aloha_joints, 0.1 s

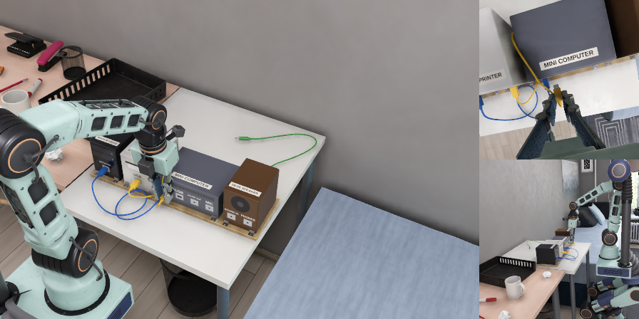R joints -9 -16 -17 134 -5 54 -8, 320 -52 846, 13 0 -99, 4 -100 0, 15. Torso joints 131. Base. Camera -449 -637 1815, 67 32 -66, 46 -89 4
[-0.156, -0.286, -0.302, 2.342, -0.079, 0.949, -0.137, 0.11, 0.131, 0.000, 0.000, 0.000]

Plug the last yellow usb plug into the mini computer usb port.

[-0.155, -0.238, -0.318, 2.369, -0.073, 0.887, -0.155, 0.06, 0.131, 0.000, 0.000, 0.000]
